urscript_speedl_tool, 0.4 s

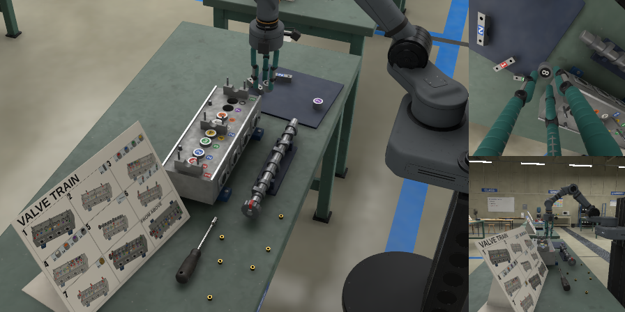R 97 1192 1705, -1 100 0, 78 1 -63, 37. Base. Camera 1320, 0 66 75, 100 -1 0

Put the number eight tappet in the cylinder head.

speedl(in_tool([-0.103, -0.023, -0.176, -0.01, 0.00, -0.70]), a=5)
rq_move(193)
set_base([0.000, 0.000, 0.000])
